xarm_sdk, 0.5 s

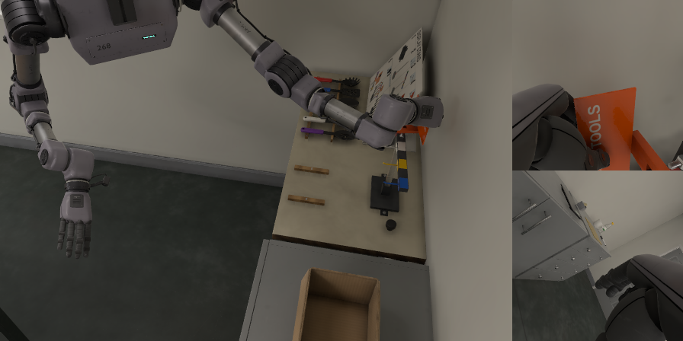R 368 -283 115, 34 -40 -85, 94 4 35, 96, tips 15 -12 123, 26 105 124, 5 106 125, -16 106 122, -40 102 103. L 511 682 339, -68 46 -57, -57 -82 1, 0, tips 14 -42 124, 21 -54 125, 5 -53 125, -12 -42 56, -28 -39 51. Base. Camera 1227 -119 1148, -64 27 -72, 40 92 -1
right.set_servo_cartesian([368.0, -283.2, 115.0, 157.8, 22.9, 83.7])
right.set_gripper_position(850)
right.move_thumb(15.0, -12.1, 123.1)
right.move_index(25.9, 105.4, 124.4)
right.move_middle(5.0, 106.3, 125.3)
right.move_ring(-16.1, 106.2, 121.7)
right.move_little(-39.7, 102.0, 103.2)
left.set_servo_cartesian([511.3, 681.9, 338.7, 179.2, 55.2, -35.4])
left.set_gripper_position(0)
left.move_thumb(14.5, -42.3, 123.6)
left.move_index(21.0, -53.8, 124.8)
left.move_middle(5.0, -52.6, 124.7)
left.move_ring(-11.7, -42.0, 55.9)
left.move_little(-27.6, -39.3, 51.2)
base.move(0.0, 0.0, 0.0)

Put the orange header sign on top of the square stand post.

right.set_servo_cartesian([368.3, -283.4, 114.9, 157.9, 22.9, 83.7])
left.set_servo_cartesian([512.9, 683.3, 336.6, 179.8, 54.8, -35.7])
left.move_thumb(20.9, -79.7, 101.0)
left.move_index(19.5, -35.0, 115.3)
left.move_middle(5.0, -34.2, 113.8)
left.move_ring(-11.6, -42.0, 55.8)
left.move_little(-27.2, -39.0, 52.0)
base.move(0.1, 0.0, 0.0)
